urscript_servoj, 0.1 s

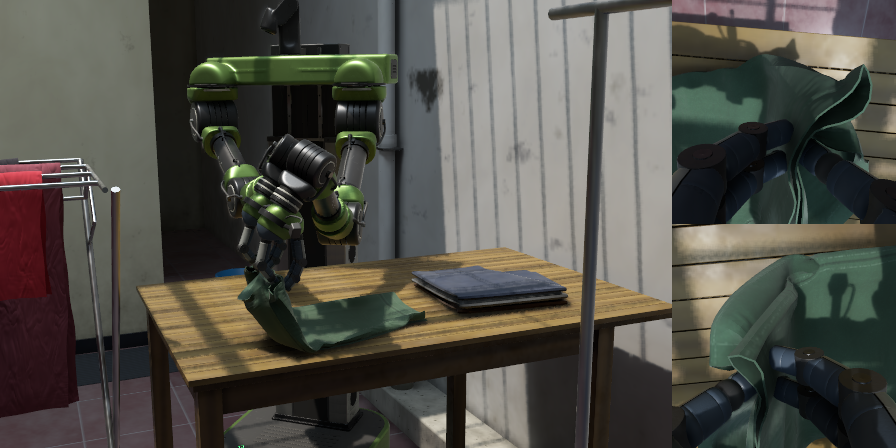R joints -44 57 62 -41 -113 -107, 595 190 941, -3 3 -100, -68 73 5, 0, tips 0 -20 144, 12 -2 145, -12 -2 145. L joints 10 49 77 32 -102 135, 722 289 942, -3 4 -100, 66 -75 -5, 0, tips 0 15 145, 12 -2 147, -12 -3 147. Torso joints 473. Base. Camera 2057 913 1328, -92 -35 -18, -36 93 -1
servoj([-0.7668, 0.9876, 1.0807, -0.7193, -1.9673, -1.8753]) # right
rq_move(254) # right
set_thumb([0.000, -0.020, 0.144]) # right
set_index([0.012, -0.002, 0.145]) # right
set_middle([-0.012, -0.002, 0.145]) # right
servoj([0.1828, 0.8589, 1.3471, 0.5565, -1.7853, 2.3523]) # left
rq_move(255) # left
set_thumb([0.000, 0.015, 0.145]) # left
set_index([0.012, -0.002, 0.147]) # left
set_middle([-0.012, -0.003, 0.147]) # left
set_torso([0.473])
set_base([0.000, 0.000, 0.0000])

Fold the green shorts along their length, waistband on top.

servoj([-0.8050, 1.0002, 1.0761, -0.7461, -1.9796, -1.8745]) # right
rq_move(255) # right
set_thumb([0.000, -0.008, 0.140]) # right
set_index([0.012, -0.011, 0.140]) # right
set_middle([-0.012, -0.012, 0.140]) # right
servoj([0.2186, 0.8395, 1.4122, 0.5885, -1.8212, 2.3622]) # left
set_thumb([0.000, -0.003, 0.138]) # left
set_index([0.012, 0.011, 0.140]) # left
set_middle([-0.012, 0.011, 0.141]) # left
set_base([0.000, 0.000, 0.0003])
